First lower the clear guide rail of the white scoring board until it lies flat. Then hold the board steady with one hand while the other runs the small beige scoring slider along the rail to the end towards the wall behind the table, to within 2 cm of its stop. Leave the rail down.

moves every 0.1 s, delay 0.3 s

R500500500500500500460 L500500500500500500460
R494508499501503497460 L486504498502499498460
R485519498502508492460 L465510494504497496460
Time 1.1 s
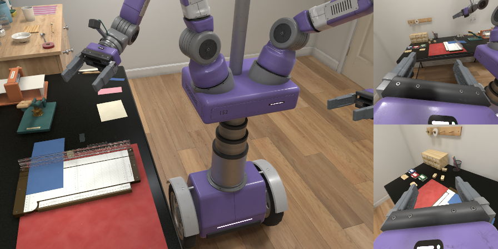C537 R429609438459531415409495542094e494530506 L606624432404509473476528593094e648563496

R480528498504511488460 L451514492505496494500
R480531498505511487460 L448516492506495492460
R483532500505511488465 L450516494506495492460
R485532502505512488500 L450516494506495493460
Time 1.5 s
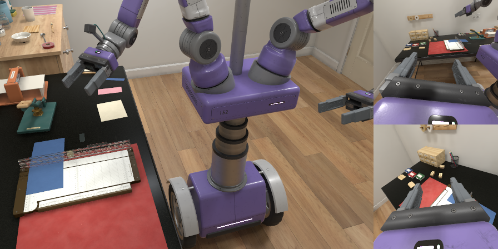C537 R425614437455537419413501549064e491531504 L596627430405513470474526593081e646561495

R487533502506512488500 L449517494506495493460
R490533503507511488500 L449517494506495492469
R492533505507511488500 L450517494506495492500
R492533507508511488500 L450518495506495493500
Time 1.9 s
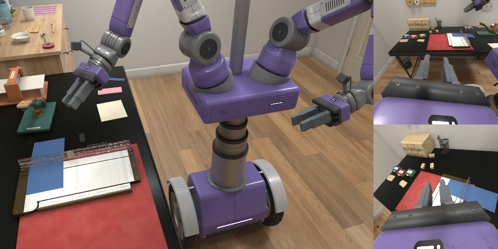C537 R417628437450552430424512564022e482534498 L574634427410526466470520593024e639558490

R493533507508510489500 L450518496506495493500
R495532508509510490500 L450518496506495492500
R496531510510511490500 L450518497507495492500e459500479
R497530511510511490500 L450518498507495492500
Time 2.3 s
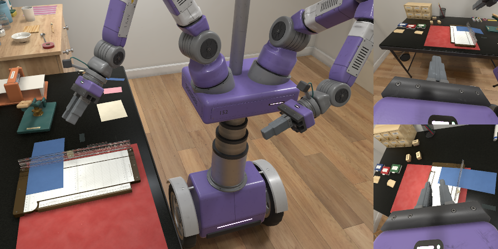C537 R414643439451568445438516577022e475538493 L552642424416539462466515593000e631559482

R498529512510511490500 L450518498506495492500
R498527514511511491500 L451519498506495492500
R499522515511510493500 L455517498506494493500
R499518514511509494500 L461515499505495493500
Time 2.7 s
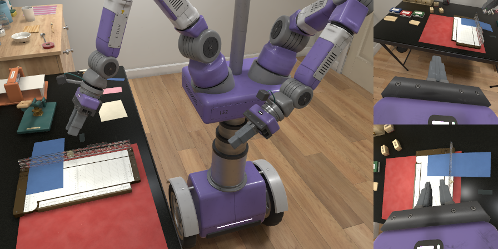C537 R412657444455582464453513587022e469543486 L530650423424552462461509591000e614559473

R500513511508507495500 L470511500504496494500
R500509507505504497500 L479508499
R500505505 L489504499501499499500
L496501500
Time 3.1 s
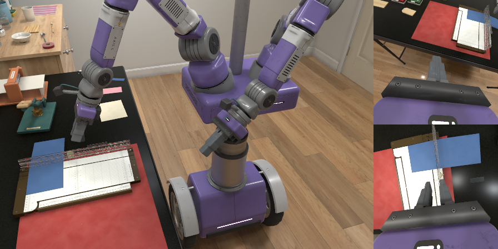C537 R412666449460590484467502594022e470547475 L511657422432563462455506589000e590560469

L499499500
hold
hold
R499508499
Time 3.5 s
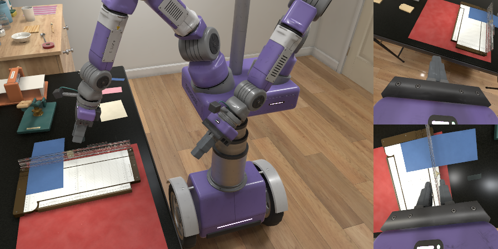C537 R412668451461591487469500595022e469549472 L507658422434565462454505589000e583560470

R498521498500501500500
R498528497e492521479
R500526497
R502517494
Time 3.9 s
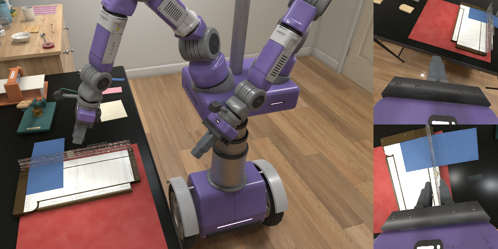C537 R411670451461591487469500595022e469550472 L507658422434565462454505589000e583560470

R503508491
R504505489
R504506488
R503507489 L488503502501499498500
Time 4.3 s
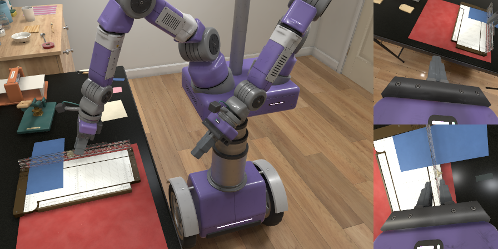C537 R411680449461591488470500595022e466558464 L507658422434565462454505589000e583560470

R502506491e505508488 L469507504503497496500e457500512
R501507493 L455510506505496494500e442503518
R501507494 L453511507505496494500e445508519
R502506495 L455513507505495494500e452514516
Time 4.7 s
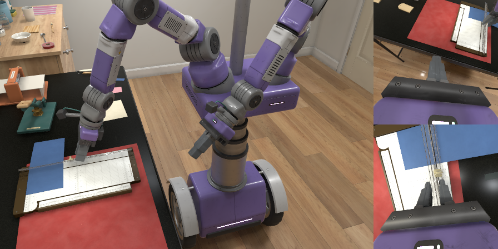C537 R413682444461591488470500595022e467561459 L504659422436566462453505588000e580560470

R502504495 L456514507505495494500e460520511
R495501499498504500500 L455516507505496494500e467525505
R484498506495511499500e491501506 L456519507505496494500e472532500
R483497508489525497500e490501508 L458522506505496494500e474538499
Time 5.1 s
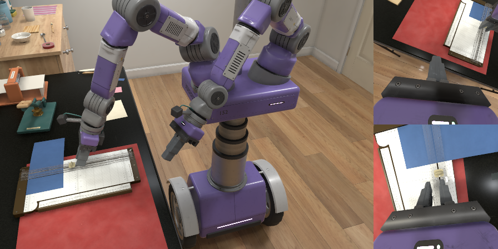C537 R414685441461591488470500595022e469564455 L483664425444575464448502585000e558564477

R492499505483539495500e494500505 L461526506505496494500e475545498
R499500501480548494500e499500501 L466528506504497494500e478548499
R501500499478550494500 L474528503503497495500e481547502
R500500500478551494500e500500500 L482526502502498498500e485540504
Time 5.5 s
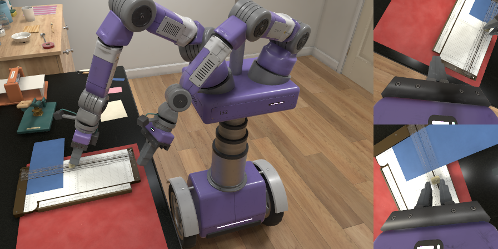C537 R409684443461591487497512599022e466564457 L464673427453582467443500582000e545578477

R500500501478551493500e500500499 L489522502501499500500
R499502499482541494500 L494517501
R496505498488528496500 L498512500
R495505499493516498500 L499507500
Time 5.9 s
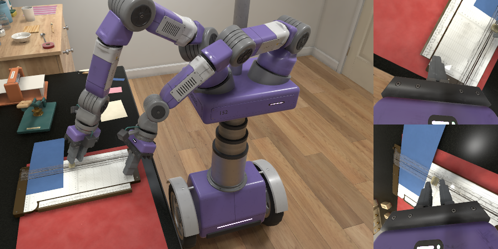C537 R409684443460591488565537566022e466564457 L454685429460586470440500580000e537598477

hold
hold
R499500499500500500500
R493500498499502500500
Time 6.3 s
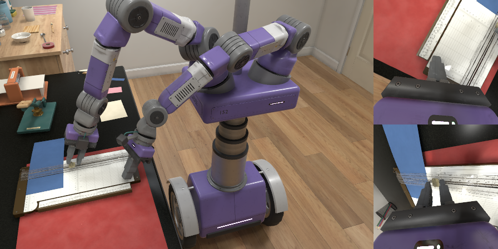C537 R407686443460591487586541531022e464566458 L453689429459586470440500580000e535603478

R487500496499504500500
R484501495499503500500
R482500494
R474499493499500501500
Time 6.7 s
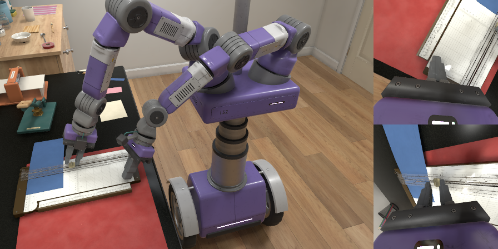C537 R406686442460591487586542529022e463566458 L453689429459586470440500580000e535603478

R468499491
R465500490500500502500
R464501490
R465501489
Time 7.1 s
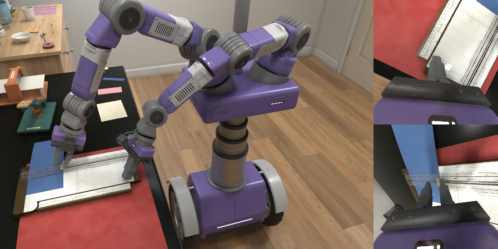C537 R396685439459590487587543526022e458568462 L453689429459586470440500580000e535603478

R466500490499500501500e480520516
R472500492499500502500e485517512
R479500494e490514507
R487500495
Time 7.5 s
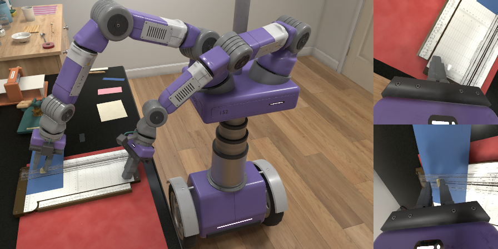C537 R381685435458590487586544527022e449576467 L453689429459586470440500580000e535603478

R492500497
R496501499
hold
hold
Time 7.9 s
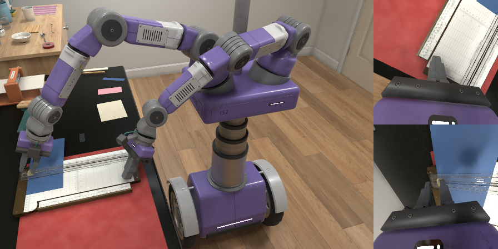C537 R373685432457589487585545526022e444582471 L453689429459586470440500580000e535603478

hold
hold
hold
R499501499
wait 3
R502493500500500500540 L504496500500500499540
R506483502500500500540 L508486500500500499540
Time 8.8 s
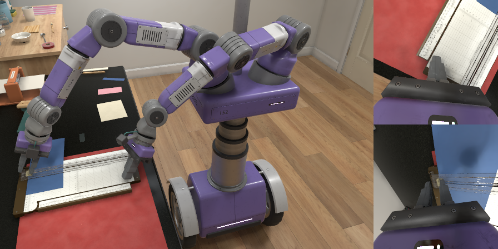C537 R373685432457589487585545526022e444583471 L453689429459586470440500580000e535603478

R511471503500500500540 L513472499500500500540
R515462505500500500540 L517463500500500501540
R516461505500500500540 L517461500500500500540
R514466504500500500538 L515466501500500500540
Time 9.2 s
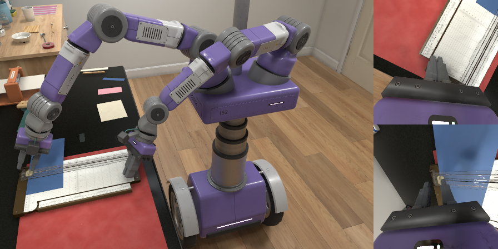C537 R374681432457589487585545526035e445579472 L455685429460587470440500580012e536599478

R510475502 L511475501501500500540
R507483501 L508483500501500500532
R503492501 L504492500
hold
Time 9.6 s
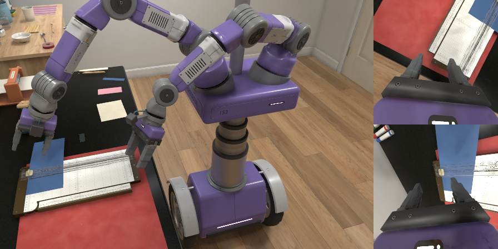C537 R381665434456589486585546526079e451565475 L462669429459586469440500580069e543582476

hold
hold
hold
hold
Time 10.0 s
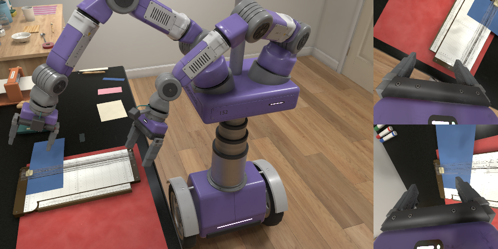C537 R382662435456589486585546526094e453561477 L464666429459586470440500580094e546578476

hold
hold
hold
hold
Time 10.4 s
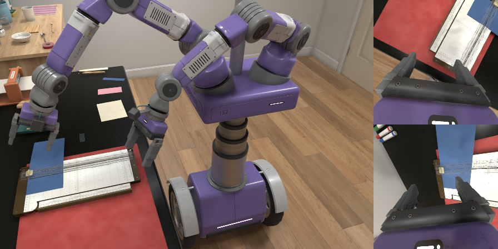C537 R382662435456589486585546526094e453561477 L464666429459586470440499580094e546578476

hold
hold
hold
hold
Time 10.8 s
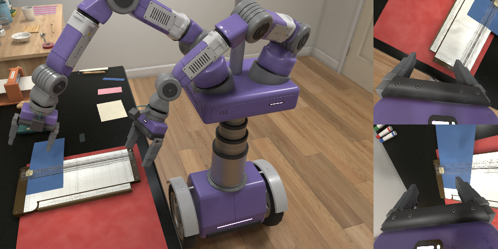C537 R382662435456589486585546526094e453561477 L464666429459586470440499580094e546578476

done
